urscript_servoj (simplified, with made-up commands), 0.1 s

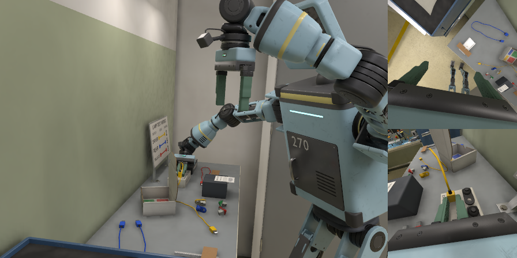R joints 81 74 -121 48 12 79 -134, 388 -570 59, 42 78 -46, 88 -47 0, 17. L joints 131 29 -83 65 -77 116 -140, 538 233 485, 0 0 -100, 0 -100 0, 110. Torso joints 479. Base. Camera 876 906 542, -34 -93 -16, -94 34 5
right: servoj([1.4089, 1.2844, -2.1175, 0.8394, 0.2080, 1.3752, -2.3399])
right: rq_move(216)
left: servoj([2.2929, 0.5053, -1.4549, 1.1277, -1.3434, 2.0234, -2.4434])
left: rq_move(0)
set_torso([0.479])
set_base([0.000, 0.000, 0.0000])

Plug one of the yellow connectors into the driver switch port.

right: servoj([1.4169, 1.2877, -2.1188, 0.8465, 0.2002, 1.3641, -2.3317])
right: rq_move(255)
left: servoj([2.2910, 0.5051, -1.4556, 1.1264, -1.3439, 2.0224, -2.4448])
set_base([0.000, 0.000, -0.0002])
